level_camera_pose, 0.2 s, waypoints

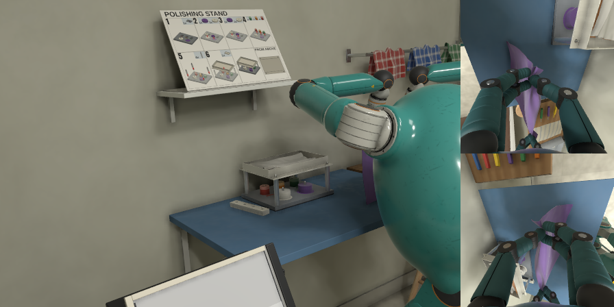R 630 340 1695, -17 95 28, 51 33 -80, 0, tips 0 5 143, 12 16 146, -12 12 145. L 466 340 1595, -17 95 27, -48 -32 81, 0, tips 0 -4 143, 12 -18 146, -12 -17 146. Base. Camera 558, -2 21 98, 100 7 0
R657585674483595528551533420000t500500500i500500500m500500500 L617585649483595527452468581000t500500500i500500500m500500500 B500500500

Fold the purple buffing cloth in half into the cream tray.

R657581673481593531550536421000t500504498i500494498m500498499 L616581648481593531452464580000t500496498i500504499m500505499
